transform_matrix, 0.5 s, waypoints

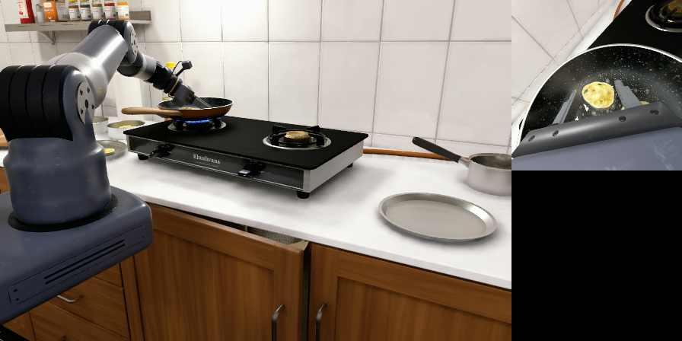R 737 299 1007, 60 -53 -60, -66 -75 0, 67. Base. Camera -238 -602 1242, 76 56 -33, 58 -81 -1
matrix: 0.451 -0.659 0.602 0.737 -0.394 -0.752 -0.529 0.299 0.801 0.002 -0.599 1.007; gripper: 0.067
base: 0.000 0.000 0.000

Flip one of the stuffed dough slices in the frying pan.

matrix: 0.451 -0.659 0.602 0.737 -0.394 -0.752 -0.528 0.299 0.801 0.001 -0.599 1.006; gripper: 0.033
